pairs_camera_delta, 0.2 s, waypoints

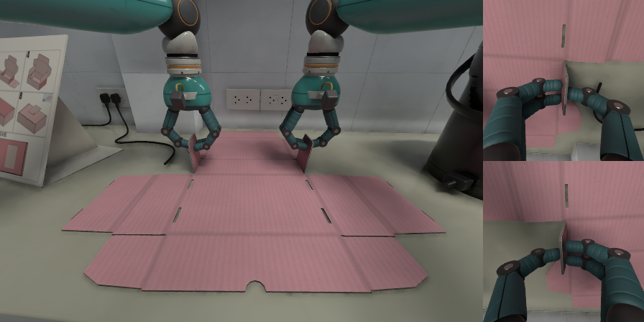R 142 -28 406, 1 88 48, -100 0 0, 4, tips 0 -12 130, 12 9 131, -12 9 131. L -104 -27 407, -1 88 48, -100 -1 0, 4, tips 0 12 129, 12 -9 131, -12 -10 130. Base. Head 0 27. Camera 212, 0 -89 -46

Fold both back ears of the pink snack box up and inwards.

R: position x=+0 y=+1 z=-10 rotation rx=+6.6 ry=-0.1 rz=+0.0 grip=-4 thumb thumb_x=+0 thumb_y=+4 thumb_z=+0 index index_x=+0 index_y=-5 index_z=+0 middle middle_x=+0 middle_y=-5 middle_z=+0 | L: position x=+1 y=+2 z=-10 rotation rx=+6.6 ry=+0.1 rz=+0.0 grip=-4 thumb thumb_x=+0 thumb_y=-4 thumb_z=+0 index index_x=+0 index_y=+5 index_z=+0 middle middle_x=+0 middle_y=+5 middle_z=+0 | base forward=+0 left=+0 turn_left=+0.0 | head pan=-0.2 tilt=-0.1
